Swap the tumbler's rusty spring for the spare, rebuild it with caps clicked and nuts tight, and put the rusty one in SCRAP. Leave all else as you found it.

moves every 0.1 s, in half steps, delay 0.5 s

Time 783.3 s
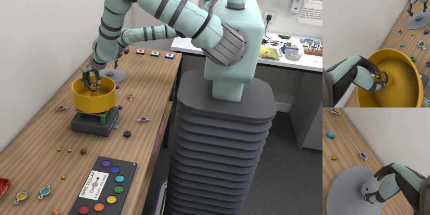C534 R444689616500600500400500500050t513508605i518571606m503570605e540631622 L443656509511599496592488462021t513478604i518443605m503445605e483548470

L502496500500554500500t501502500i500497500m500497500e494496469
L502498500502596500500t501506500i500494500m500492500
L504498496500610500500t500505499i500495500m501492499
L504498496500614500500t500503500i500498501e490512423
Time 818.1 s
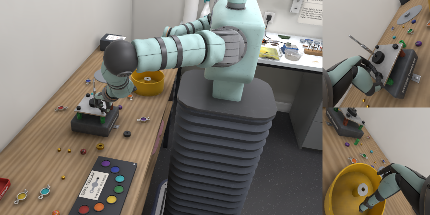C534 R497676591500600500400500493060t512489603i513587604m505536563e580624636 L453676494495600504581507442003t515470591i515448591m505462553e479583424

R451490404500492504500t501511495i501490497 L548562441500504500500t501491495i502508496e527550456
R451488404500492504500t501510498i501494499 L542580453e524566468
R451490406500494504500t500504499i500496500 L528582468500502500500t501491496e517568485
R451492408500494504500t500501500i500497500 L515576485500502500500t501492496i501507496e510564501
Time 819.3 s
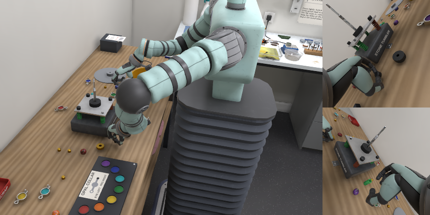C534 R467672537495600499402495480017t514518591i514559591m506536563e536646600 L467701476495600504579507439003t515471590i516448591m505462553e488603411

R497496492
hold
hold
hold
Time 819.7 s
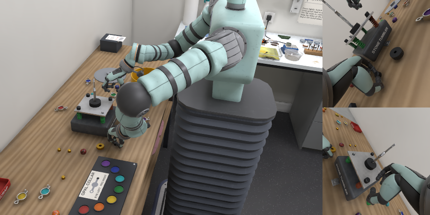C534 R459671522494600499403494477014t514520590i514557591m505536562e527645588 L467704476495600504579507439003t515471590i515448591m505462553e489605412

hold
hold
hold
hold
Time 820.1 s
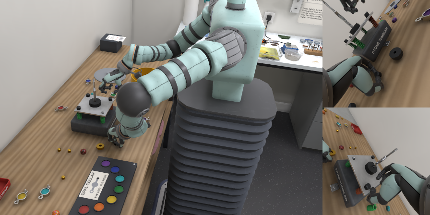C534 R458671519493600498403493476015t514520591i514559591m505536563e526645585 L468704476495600504579507439003t515471590i515448591m505462553e489605412

hold
hold
L502496504
R504498504 Lt500493497
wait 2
Lt501491496i501508496
R502498500 Lt501493497i501506497
R504512500 Lt500498499i500502499
R506524500 Lt500501500i500499500
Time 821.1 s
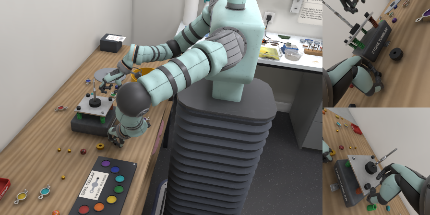C534 R458671520493600498403493476015t514520591i514559591m505536563e526645586 L468704476495600504579507439003t515471590i515448591m505462553e489605412

R504524500 Lt500501500i500499500
R504520500 Lt500502500i500498500
R504514500 Lt500502500i500498500
R502510502 Lt499507500i499495500m500500501
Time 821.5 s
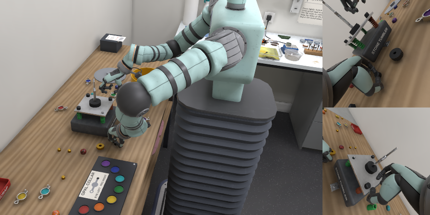C534 R458671520493600498403493476015t514520591i514559591m505536563e526645586 L468704476495600504579507439003t514471590i515448591m505462553e489605412

R502504502 Lt500506500m500501505
Lm500502506
Lm500501506
Rt501505499i500495500 Lm500500505
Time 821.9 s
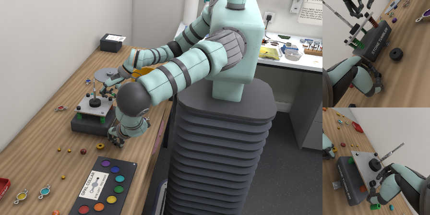C534 R458677520493600498403493476015t514520591i514559591m505536563e527646586 L468704476495600504579507439006t514473590i515446591m505462553e489605412

hold
Rt501504500
Rt500502500i500501500 Lm500500501
hold
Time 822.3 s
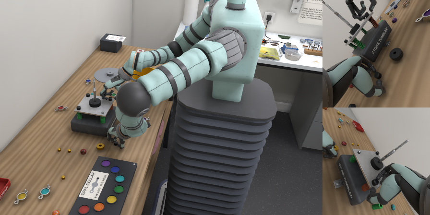C534 R458679520493600498403493476015t514520591i514559591m505536563e528646586 L468704476495600504579507439014t514479590i514441591m505464557e489605412

Rt500502500
Rt500502500
Rt500502500
Rt500502500
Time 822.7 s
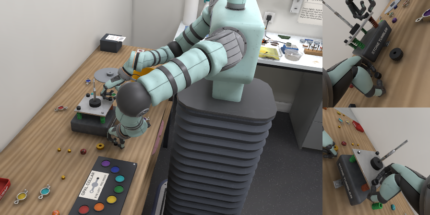C534 R458679520493600498403493476009t515524590i514556592m505536563e528646586 L468704476495600504579507439014t514479590i514441591m505464562e489605412

Rt500502500
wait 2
Rt500501500
Rt500497500
Rt500503497i501493497m500500499
Rt500499500i500498500m499500500
Rt500502501i500501501m499500500
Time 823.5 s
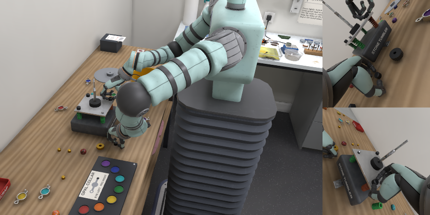C534 R458679520493600498403493476006t515528591i514557592m505536563e528646586 L468704476495600504579507439014t514479590i514441591m505464562e489605412

Rt500498501i500499500
Rt501509495i502488494m501500498
Rt502513492i503484492m501500497
Rt502514492i504483491 L502488502
Rt502516490i504482489m500500497 L502472502
Rt502517489i504481488 L502462500
Rt503520487i505479486m500500497 L502464500
Rt503521485i505477484 L504474502
